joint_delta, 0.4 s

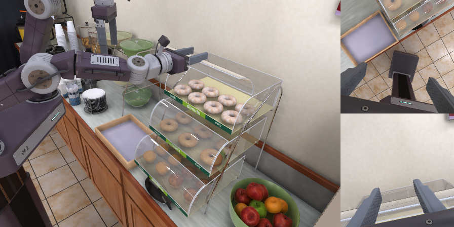R joints -20 54 46 111 27 67, 720 169 1587, 71 71 0, 71 -71 0, 60. L joints 0 15 53 0 112 0, 390 187 1588, 0 0 -100, 0 -100 0, 110. Torso joints 991. Camera 683 -649 1866, -5 83 -56, 100 9 3

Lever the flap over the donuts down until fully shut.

R514433693646559321491 L500499501500500500500
